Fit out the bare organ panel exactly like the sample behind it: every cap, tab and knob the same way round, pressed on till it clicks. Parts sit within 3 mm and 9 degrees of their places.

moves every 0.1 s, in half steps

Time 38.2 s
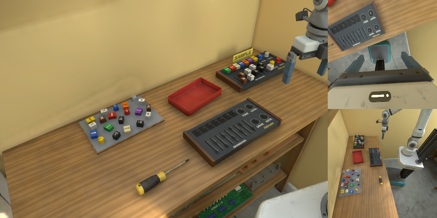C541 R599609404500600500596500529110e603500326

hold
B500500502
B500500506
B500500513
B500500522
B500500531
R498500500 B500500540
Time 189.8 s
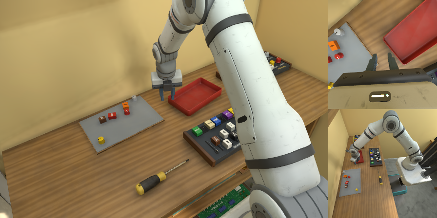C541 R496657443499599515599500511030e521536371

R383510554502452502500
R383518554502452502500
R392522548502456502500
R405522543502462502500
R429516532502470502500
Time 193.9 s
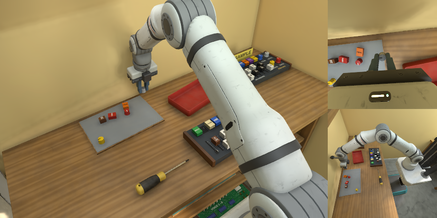C541 R473656457491598515587500550020e512550377

R630494476500554500500
R632500475500554500500
R632500477498554500500
R632500477498554498500
R632500475500556498500
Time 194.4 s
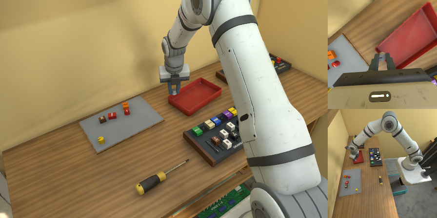C541 R506656451499599517600500505020e527537374

R631500473500556498500
R631500473500554500500
R634500475500554500500
R632500475500554500500
R631500473500554498500
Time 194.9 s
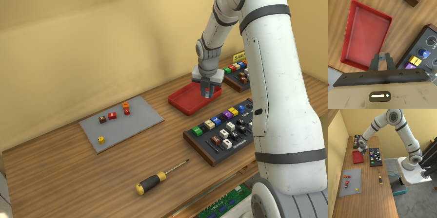C541 R539656444506598516591501459020e541530371

R630500476500554498500
R629500474500554498500
R625500474500552500500
R612498477500546500500
R594498481500538500500
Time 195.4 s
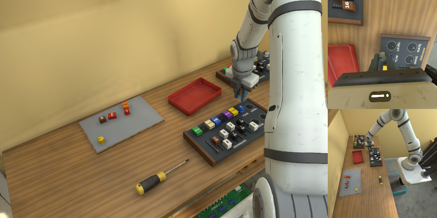C541 R569656438513599512565501424020e556527369

R564500486500528498500
R541500491500518498500
R520500496
hold
R502500500500500500500
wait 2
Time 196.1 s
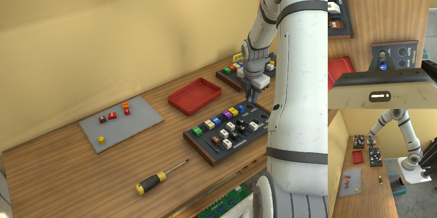C541 R577656436514598510556500417020e561527369

R498508498
R498516498
R498522498
R500522500
R500520500
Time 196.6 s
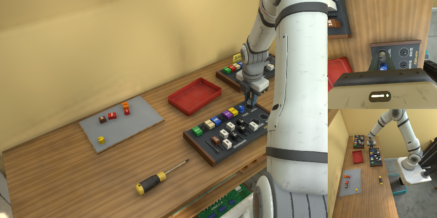C541 R576659436514598510556500417020e561529370

R500518500
R500518500
R500520500
R502522500
R502522500
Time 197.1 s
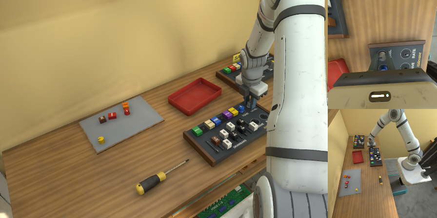C541 R577663436515598510556500417020e561532373

R502524500
hold
R500514500
R500506500
R500504500
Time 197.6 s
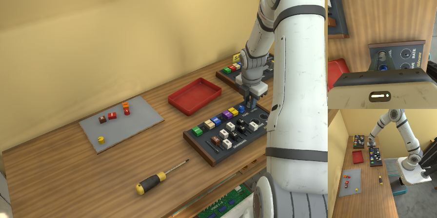C541 R577663436515598510556500417020e561532372

hold
hold
R500504500498500500510
hold
hold
hold
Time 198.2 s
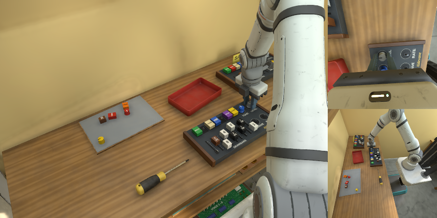C541 R576664436515598509556499417029e561532373

R500500500
hold
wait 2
R500488500
R498474498
R489464496500498502500
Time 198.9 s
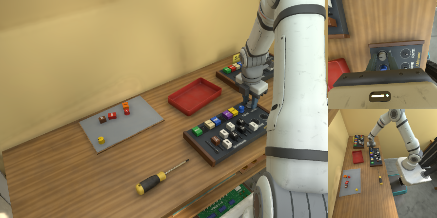C541 R576662436515598509556500417030e561531372

R474466491500492502500
R439476485498482502500
R407490477498472502500
R383498470497466503500
R376500468497464503500
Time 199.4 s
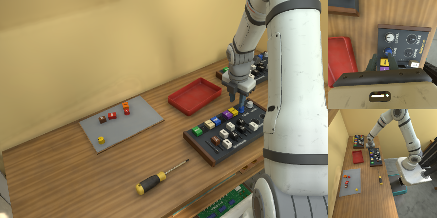C541 R560657432511599511570500428030e553525367

R372500469497462503500
R372502467497462503500
R372500467497462503500
R374500466495462503500
R374500466495462503500
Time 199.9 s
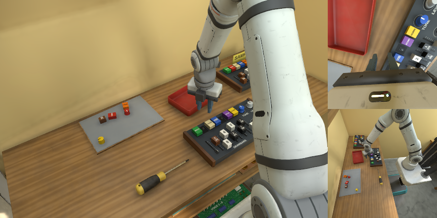C541 R528657424506599510589499455030e537523363

R374500466495464503500
R374500466497464503500
R374500468497462503500
R376500468495462503500
R376500466494462501500
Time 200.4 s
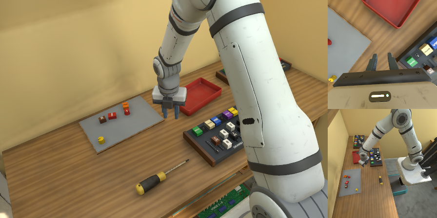C541 R496657416502600508599500486030e522524359

R374498466496462501500
R374500466496462501500
R374500466494464501500
R376504466494464501500
R376510466496462501500
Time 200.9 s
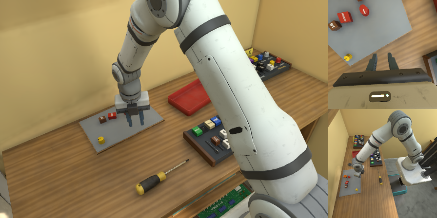C541 R465657408500600504598500518030e506530355

R380518467496462501500
R389520469496466499500
R400520475496470499500
R424516480498478500500
R448512487498484500500
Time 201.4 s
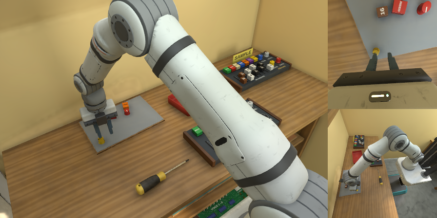C541 R438662400500600500590499544030e491540354

R474504491
R489502496
R498500498500500502500
hold
hold
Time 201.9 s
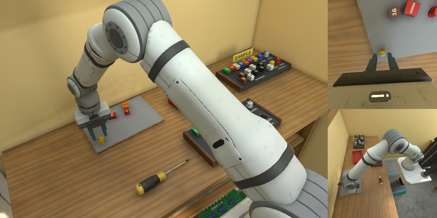C541 R435663399500600500588500547030e489542353

hold
R500508502500492500500
R498518502500486500500
R498528502500488500500
R498528500
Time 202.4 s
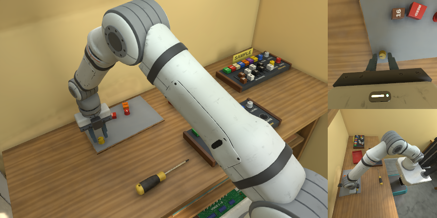C541 R435667400500600500585500553030e488544354

R502522500
R500514500
hold
R500502500
hold
R502500500500500500470
hold
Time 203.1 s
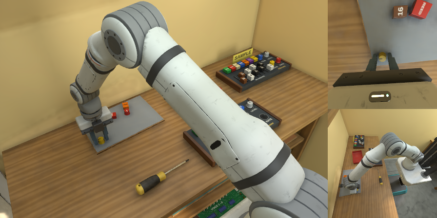C541 R435669400500600500585500553030e487546355

R500500500
hold
hold
hold
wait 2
R500486500
